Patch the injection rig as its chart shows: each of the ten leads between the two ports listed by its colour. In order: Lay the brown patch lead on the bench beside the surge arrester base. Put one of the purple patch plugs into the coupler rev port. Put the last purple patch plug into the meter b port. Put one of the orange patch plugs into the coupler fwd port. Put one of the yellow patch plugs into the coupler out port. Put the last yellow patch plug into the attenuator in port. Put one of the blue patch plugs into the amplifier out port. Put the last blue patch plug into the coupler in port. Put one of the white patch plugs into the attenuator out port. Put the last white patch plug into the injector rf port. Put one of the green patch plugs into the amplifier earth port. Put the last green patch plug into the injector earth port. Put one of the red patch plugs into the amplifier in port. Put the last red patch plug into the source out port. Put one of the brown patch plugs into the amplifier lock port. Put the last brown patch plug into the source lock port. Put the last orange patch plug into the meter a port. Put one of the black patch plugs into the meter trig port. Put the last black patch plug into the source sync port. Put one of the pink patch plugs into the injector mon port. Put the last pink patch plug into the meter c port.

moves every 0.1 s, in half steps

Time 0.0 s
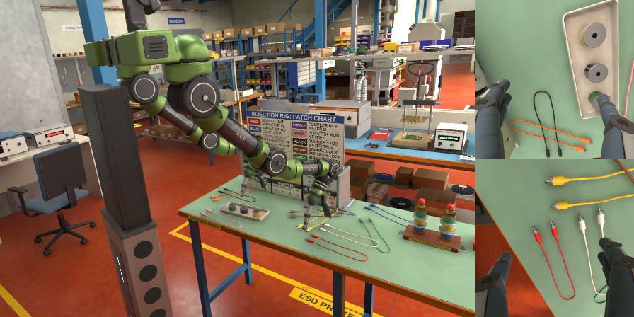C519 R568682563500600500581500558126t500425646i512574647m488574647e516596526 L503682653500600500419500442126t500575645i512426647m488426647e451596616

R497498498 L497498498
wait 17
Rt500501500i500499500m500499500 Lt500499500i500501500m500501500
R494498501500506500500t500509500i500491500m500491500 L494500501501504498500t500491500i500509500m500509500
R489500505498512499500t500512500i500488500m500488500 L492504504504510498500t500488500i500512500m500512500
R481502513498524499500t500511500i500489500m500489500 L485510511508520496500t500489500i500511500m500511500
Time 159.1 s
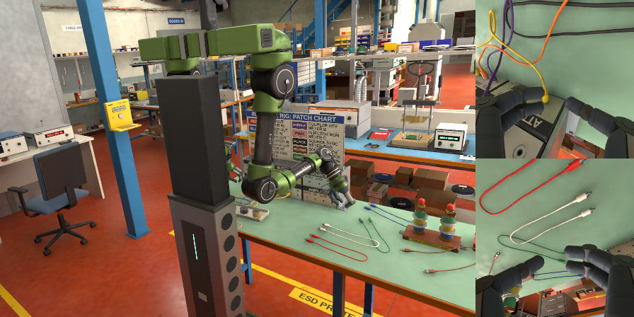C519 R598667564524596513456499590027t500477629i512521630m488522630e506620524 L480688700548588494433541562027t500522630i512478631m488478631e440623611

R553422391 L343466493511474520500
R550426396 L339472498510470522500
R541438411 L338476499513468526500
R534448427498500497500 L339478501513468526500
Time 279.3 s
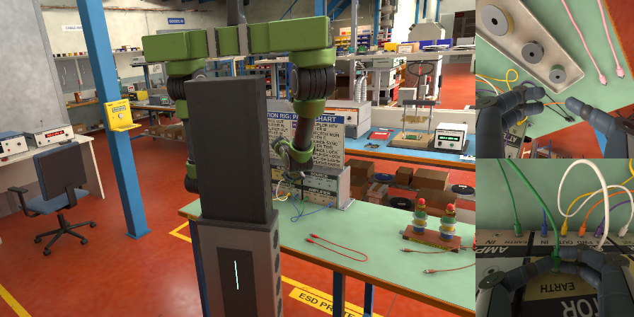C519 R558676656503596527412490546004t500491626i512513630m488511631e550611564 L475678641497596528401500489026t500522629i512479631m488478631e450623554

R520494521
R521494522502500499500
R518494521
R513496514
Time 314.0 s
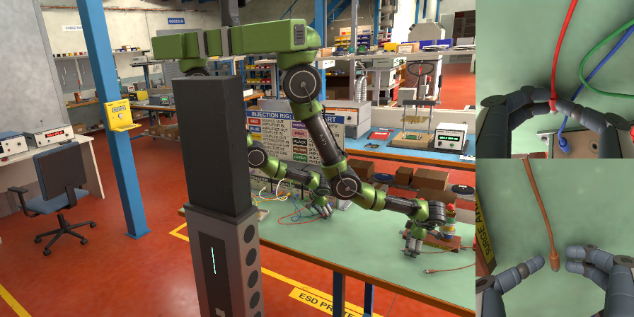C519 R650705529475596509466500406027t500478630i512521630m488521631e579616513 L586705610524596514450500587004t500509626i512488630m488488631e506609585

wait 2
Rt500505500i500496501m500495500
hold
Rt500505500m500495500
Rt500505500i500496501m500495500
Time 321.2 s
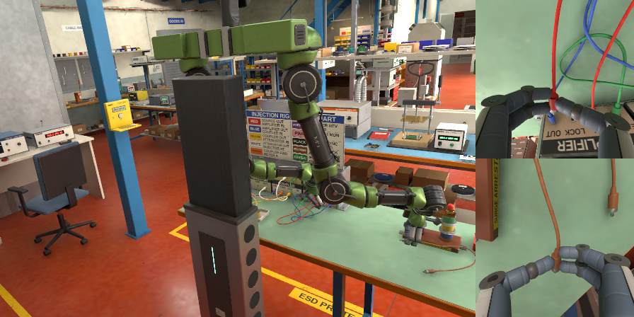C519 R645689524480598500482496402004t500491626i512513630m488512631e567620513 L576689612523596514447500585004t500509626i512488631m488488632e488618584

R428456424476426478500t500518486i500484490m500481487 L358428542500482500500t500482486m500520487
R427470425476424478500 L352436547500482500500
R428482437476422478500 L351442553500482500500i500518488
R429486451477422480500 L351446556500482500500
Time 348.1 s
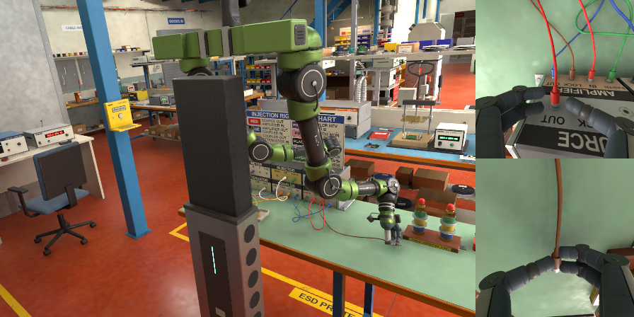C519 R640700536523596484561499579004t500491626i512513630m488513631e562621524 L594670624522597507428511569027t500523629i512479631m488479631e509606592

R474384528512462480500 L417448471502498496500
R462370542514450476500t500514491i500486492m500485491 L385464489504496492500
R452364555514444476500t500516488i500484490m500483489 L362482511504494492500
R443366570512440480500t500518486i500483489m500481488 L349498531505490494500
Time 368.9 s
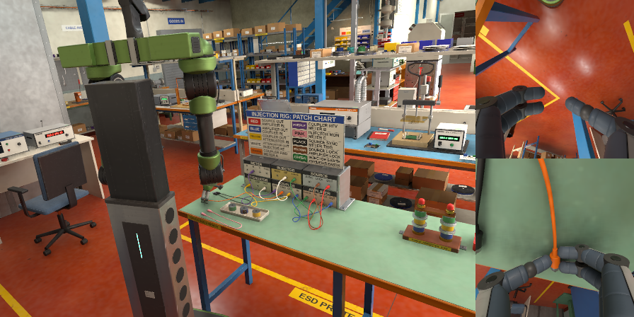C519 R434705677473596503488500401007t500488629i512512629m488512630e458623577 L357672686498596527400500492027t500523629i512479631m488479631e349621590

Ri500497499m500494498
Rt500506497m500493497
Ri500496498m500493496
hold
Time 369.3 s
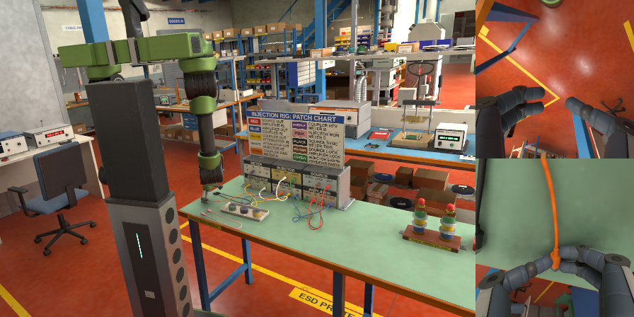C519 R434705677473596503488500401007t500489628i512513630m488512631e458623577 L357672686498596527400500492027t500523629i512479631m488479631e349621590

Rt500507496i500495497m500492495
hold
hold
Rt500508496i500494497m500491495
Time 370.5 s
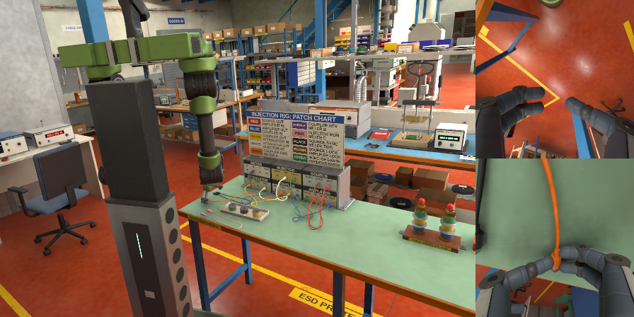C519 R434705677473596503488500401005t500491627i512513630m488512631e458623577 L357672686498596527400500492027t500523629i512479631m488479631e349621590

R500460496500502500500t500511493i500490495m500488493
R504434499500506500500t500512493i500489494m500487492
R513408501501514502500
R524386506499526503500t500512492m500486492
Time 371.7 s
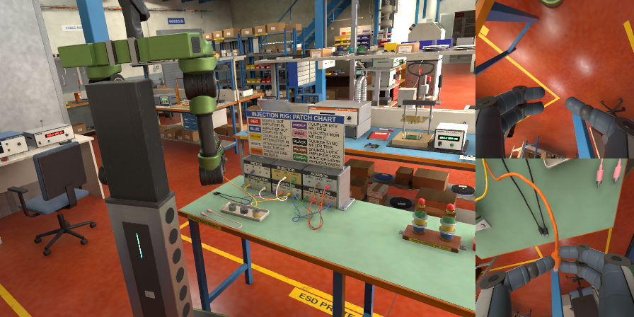C519 R454661683478595520423496437004t500492626i512513630m488513631e459623576 L357672686498596527400500492027t500523629i512479631m488479631e349621590

R575486517497586499500t500516488i500485491m500482489
R575494517497586499500
R575502517497586499500
R575506519499586498500t500517487i500484490m500481488
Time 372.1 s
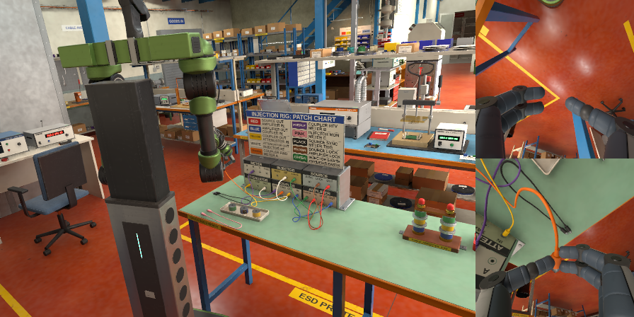C519 R466660686490596527402495480004t500492626i512513630m488512631e459622583 L357672686498596527400500492027t500523629i512479631m488479631e349621590

R577514525499586498500
R579522528499584498500
R582536538499580498500
R583550546499570498500t500515490i500486492m500484490
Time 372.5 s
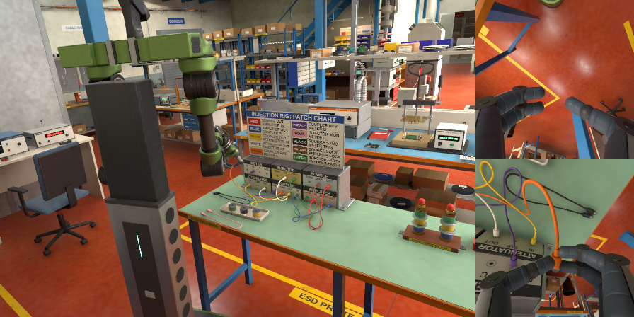C519 R479663691504596528404495528004t500492626i512513630m488512631e459620594 L357672686498596527400500492027t500523629i512479631m488479631e349621590

R574558550499552498500t500513492i500488493m500485491
R559558549499530498500t500515490i500486492m500484490
R540550539t500516488i500485491m500482489
R527536526t500518486i500483489m500480487
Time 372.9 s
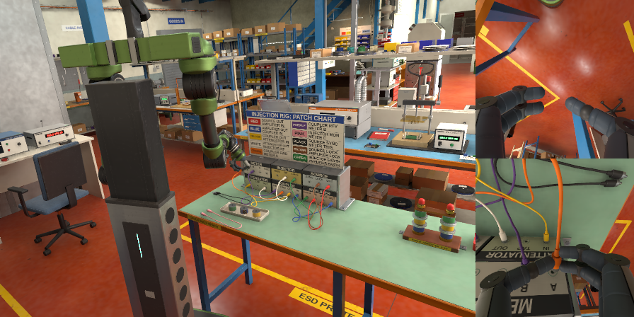C519 R490673699511596526413497549004t500492626i512513630m488512631e462616607 L357672686498596527400500492027t500523629i512479631m488479631e349621590

R514522514
Ri500483490m500481488
Rt500515490i500486492m500483490
Rt500513492i500488493m500485491
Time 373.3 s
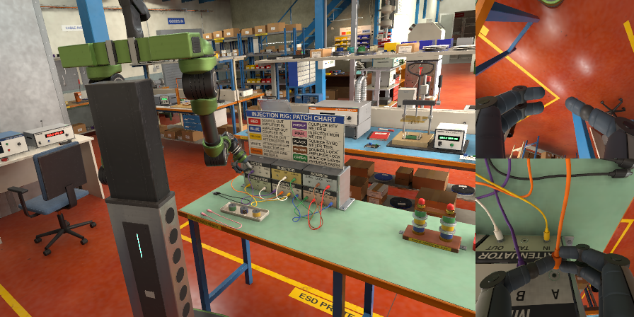C519 R492676701511596526413497549004t500492626i512513630m488513631e463615609 L357672686498596527400500492027t500523629i512479631m488479631e349621590

hold
hold
R502498499
R503498501500502500500
R506496504498504501500
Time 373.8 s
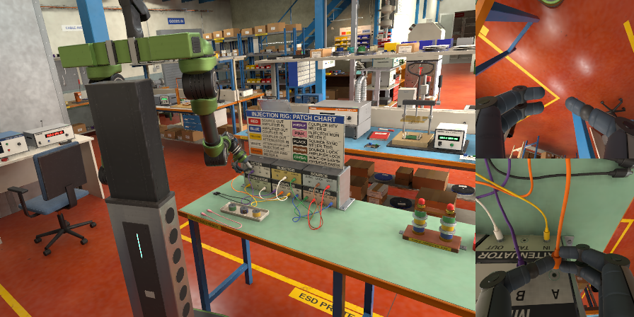C519 R492676701511596526413497549004t500492626i512513630m488512631e463615609 L357672686498596527400500492027t500523629i512479631m488479631e349621590

R508496505
R509496507498504501500
R509498507
R508498510
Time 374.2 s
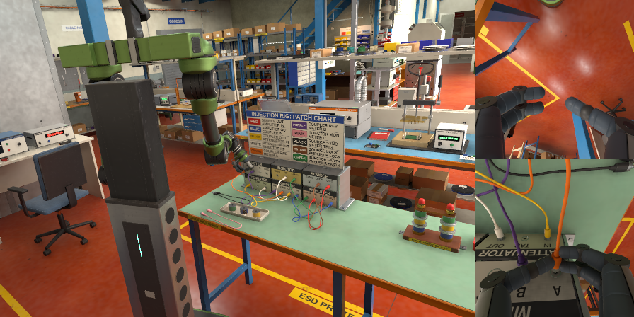C519 R493675703511596525414497551004t500492626i512513630m488512631e463613612 L357672686498596527400500492027t500523629i512479631m488479631e349621590

R508498510
R508496510
R510496511t500515490i500486492m500484490
Rt500517488i500484491m500482489
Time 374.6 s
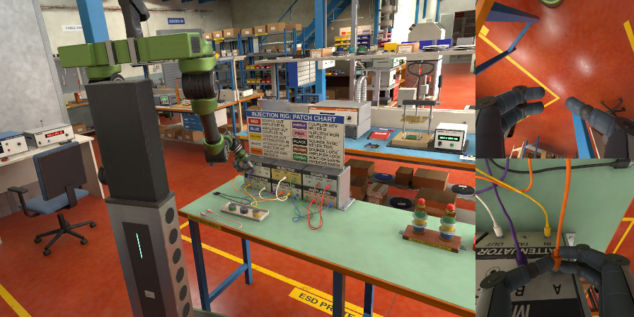C519 R494675704511596524414497551004t500492626i512513630m488513632e464613614 L357672686498596527400500492027t500523629i512479631m488479631e349621590

Rt500518486i500483490m500480487
R507496508i500483489
hold
hold
R511496513
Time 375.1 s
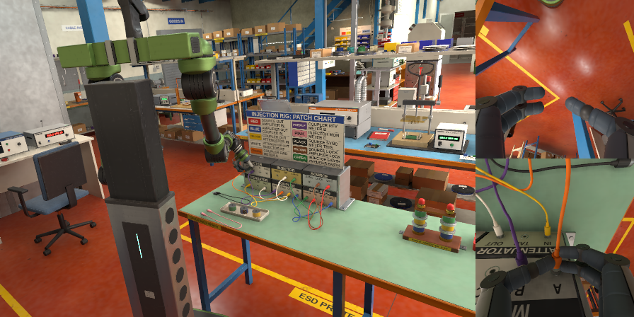C519 R494675704511596524414497551004t500492626i512513630m488513632e464612614 L357672686498596527400500492027t500523629i512479631m488479631e349621590

R515494518
R519494523
R520492527
R519494523
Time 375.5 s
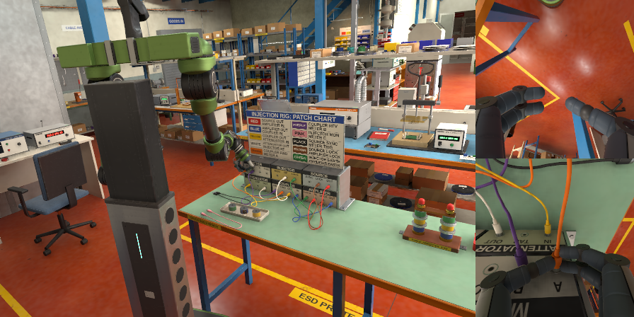C519 R495675705511597524414497551004t500492626i512513630m488513632e464611616 L357672686498596527400500492027t500523629i512479631m488479631e349621590

R516492520
R511494513
R505494507
R500496500
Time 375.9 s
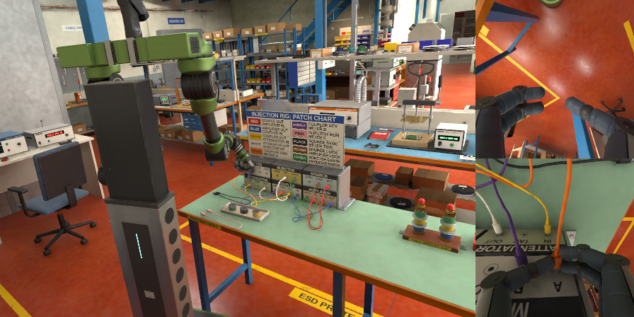C519 R495675705511596524414497551004t500492626i512513630m488513632e464611616 L357672686498596527400500492027t500523629i512479631m488479631e349621590

R496496495
hold
hold
R498496494
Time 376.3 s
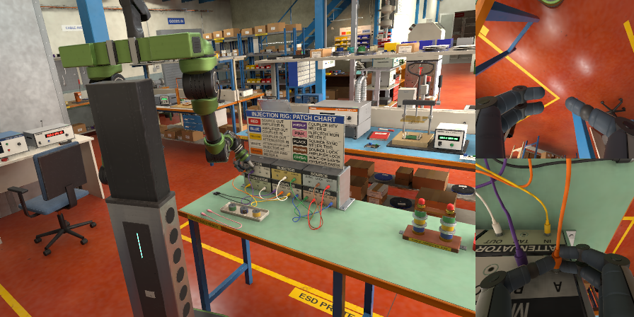C519 R495675705511596525414497551004t500492626i512513630m488513632e464612614 L358672686498596527400500492027t500523629i512479631m488479631e349621590

Rt500517487i500484490m500481487
hold
Rt500518486i500483489m500480486
Rt500516488i500485491m500482488
R499496496t500505496i500494496m500492494
Rt500491502i500504500m500504498
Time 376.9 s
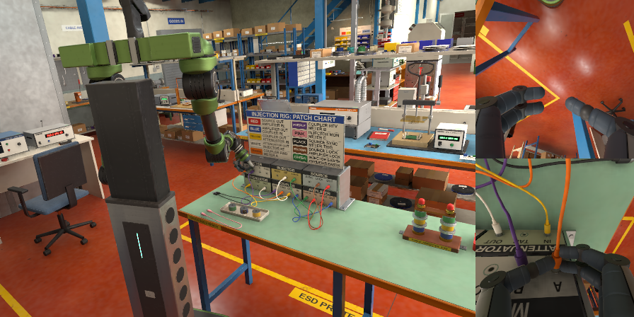C519 R495675705511596525414497551005t500491626i512513630m488513632e464612614 L357672686498596527400500492027t500523629i512479631m488479631e349621590

R499496498t500486504i500508501m500508499
Rt500485503i500509500m500510499
Rt500490502m500507500
R499494498t500497500i500503500m500503500
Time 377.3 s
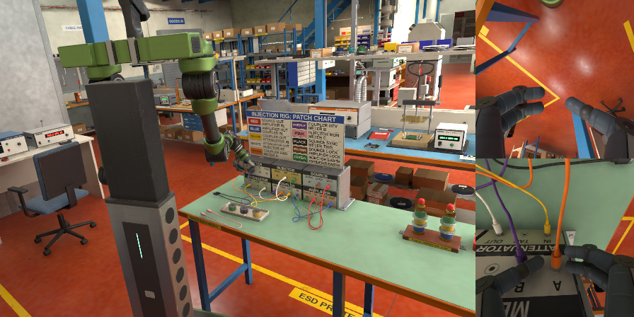C519 R495675705511596525414497551028t500477629i512522630m488521630e464612614 L357672686498596527400500492027t500523629i512479631m488479631e349621590

R499486496
R493472488t500501500i500499500
R485458478
R469448467500494500500
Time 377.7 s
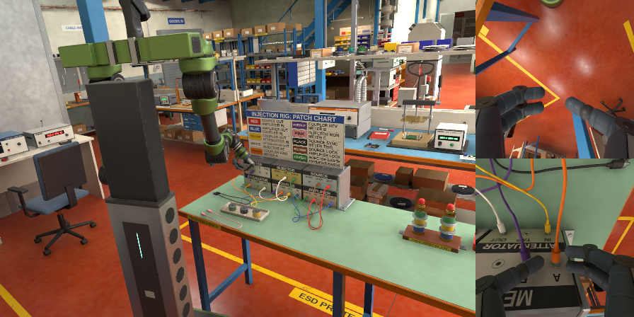C519 R494671703511596525414497551027t500477629i512521630m488522630e463613613 L357672686498596527400500492027t500523629i512479631m488479631e349621590

R447444456500482500500
R428454454500464500500
R414472464501444502500
R409494478500430500500
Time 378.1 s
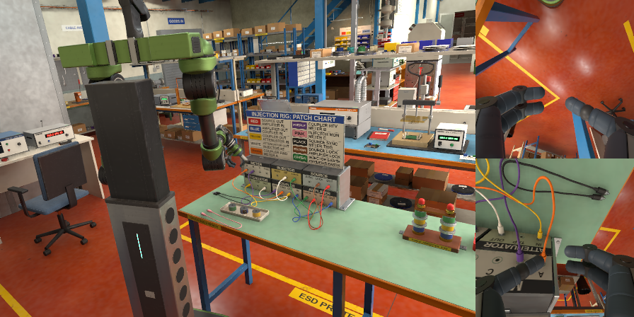C519 R482664697506596527405497532027t500478629i512521630m488522630e460617603 L357672686498596527400500492027t500523629i512479631m488479631e349621590

R409512491500424500500
R414526498500422500500
R418534503500420500500
R419540505502420499500
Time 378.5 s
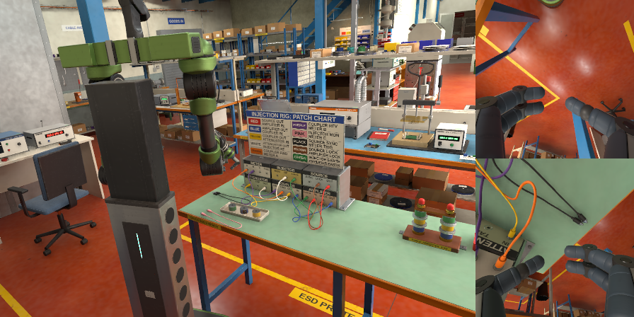C519 R468668697494596526401497488027t500478629i512521630m488522630e458620595 L357672686498596527400500492027t500523629i512479631m488479631e349621590

R420546504502420499500
R419552505504420499500
R420560504504420499500
R423572505504424499500
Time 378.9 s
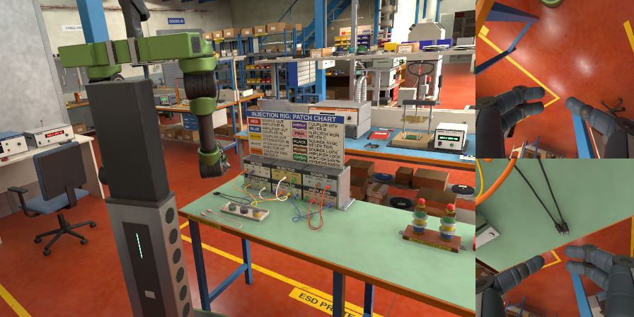C519 R454677698484596522416498446027t500478629i512521630m488522630e457621590 L357672686498596527400500492027t500523629i512479631m488479631e349621590

R431584504504432499500
R448588502504448499500
R467584502504466499500
R483570500
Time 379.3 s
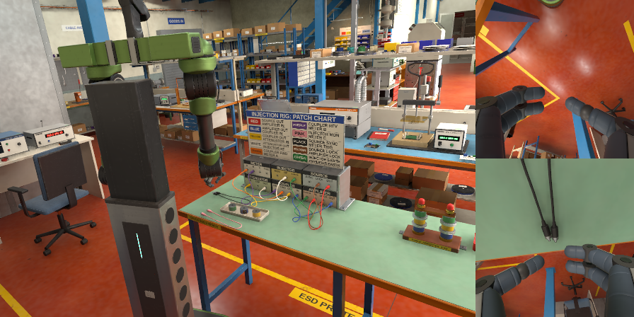C519 R446691699479596518435500424027t500478629i512521630m488522630e457621591 L357672686498596527400500492027t500523629i512479631m488479631e349621590

R493554498
R499534496
hold
R501506497500500500500
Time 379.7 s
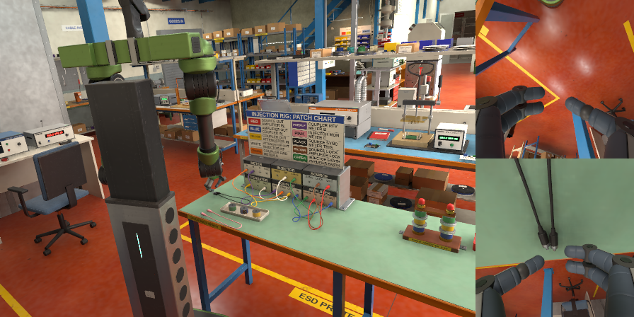C519 R445697698479596518436500423027t500478629i512521630m488522630e456620592 L357672686498596527400500492027t500523629i512479631m488479631e349621590

hold
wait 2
R496500500
R490500502
R481502505500502500500
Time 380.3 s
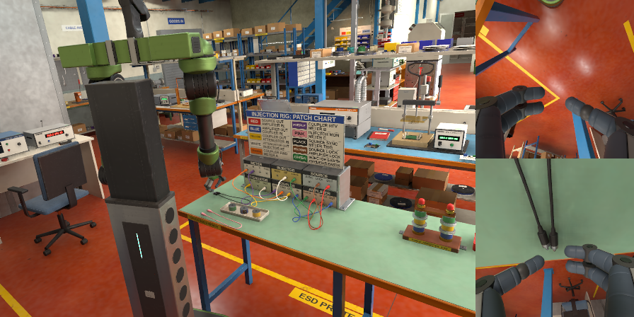C519 R445697699479596518436500423027t500478629i512521630m488522630e456620593 L357672686498596527400500492027t500523629i512479631m488479631e349621590

R470506507500504500500
R459514511500506500500
R455522512500506500500
R465532509
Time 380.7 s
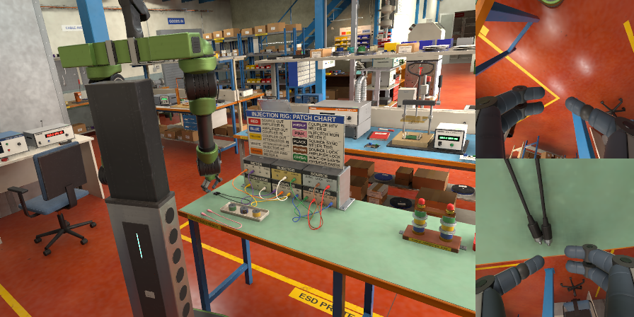C519 R439699700480596518434500425027t500478629i512521630m488522630e454619596 L357672686498596527400500492027t500523629i512479631m488479631e349621590

R481534505
R494530500501502502500
R499522498
R502512495
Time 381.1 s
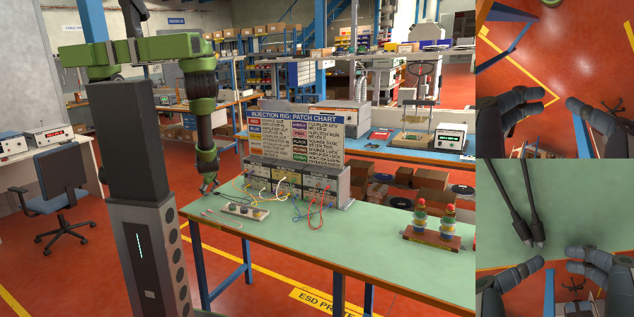C519 R436704701479596519433500426027t500478629i512521630m488522630e453618600 L357672686498596527400500492027t500523629i512479631m488479631e349621590

R505506492
R510500486
R511500479
R510500471i500501501
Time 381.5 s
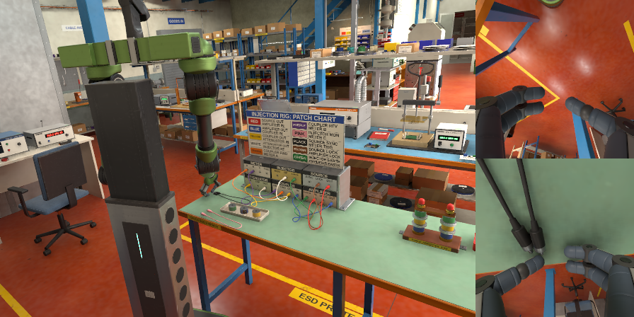C519 R438705700479596519433500426026t500478629i512520630m488522630e454619598 L357672686498596527400500492027t500523629i512479631m488479631e349621590

R506500466
R503500463
R501500461
R498500465
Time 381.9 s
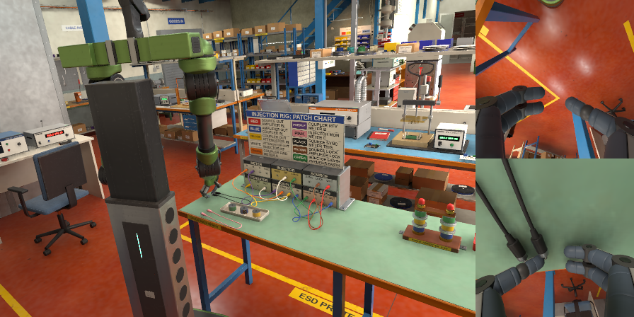C519 R438705695479596519433500426026t500478629i512520630m488522630e455620592 L357672686498596527400500492027t500523629i512479631m488479631e349621590

R496500467i500502502
R497500474
R499500481
R500496489i500503502
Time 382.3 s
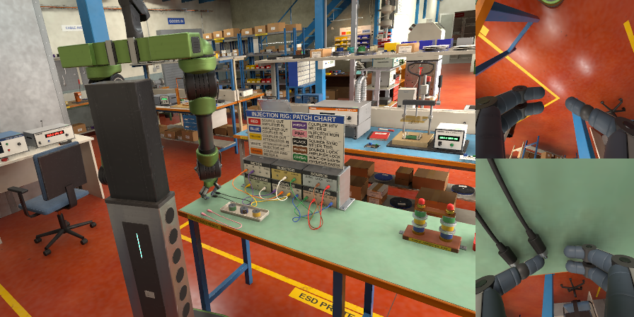C519 R438705690479596519433500426026t500478629i512520630m488522630e455621588 L357672686498596527400500492027t500523629i512479631m488479631e349621590

R500490496
R502480499
R505470502
R510462498i500499499
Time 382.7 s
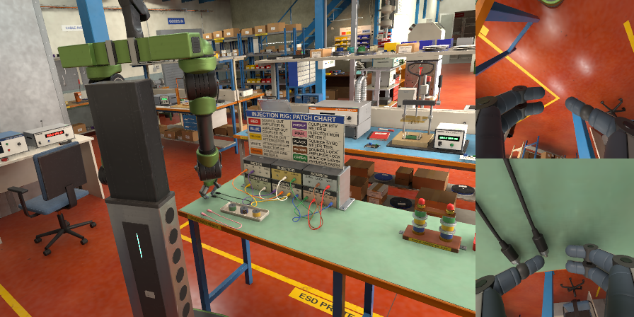C519 R438703690479596519433500426028t500478629i512523632m488522630e456622586 L357672686498596527400500492027t500523629i512479631m488479631e349621590

R513462495
R512470493
R511478494
R507488495
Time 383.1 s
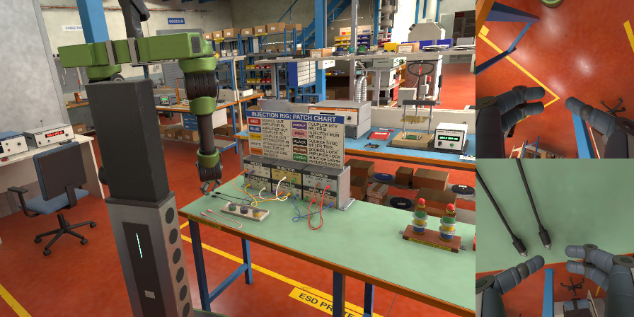C519 R440698689479596519433500426027t500478629i512522631m488522630e457622584 L357672686498596527400500492027t500523629i512479631m488479631e349621590

hold
hold
hold
R506506498500496500500
R511512496499490498500
